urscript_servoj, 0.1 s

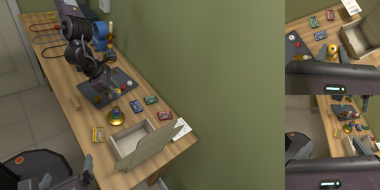R joints -14 46 3 105 -76 10 162, 354 -192 210, 10 82 -57, 91 16 38, 110. L joints 71 40 -105 107 -34 -50 -54, 522 87 198, 62 -9 -78, -15 -99 0, 30. Torso joints 931. Base. Camera 434 -366 713, 27 61 -74, 96 -22 17
servoj([-0.2488, 0.8097, 0.0496, 1.8279, -1.3244, 0.1762, 2.8297]) # right
rq_move(0) # right
servoj([1.2471, 0.6928, -1.8357, 1.8639, -0.6014, -0.8786, -0.9481]) # left
rq_move(185) # left
set_torso([0.931])
set_base([0.000, 0.000, 0.0000])

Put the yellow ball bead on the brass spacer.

servoj([-0.2517, 0.8097, 0.0516, 1.8300, -1.3240, 0.1766, 2.8294]) # right
servoj([1.2469, 0.6880, -1.8527, 1.8475, -0.5600, -0.8690, -0.9770]) # left
rq_move(195) # left
set_base([0.000, 0.000, -0.0001])
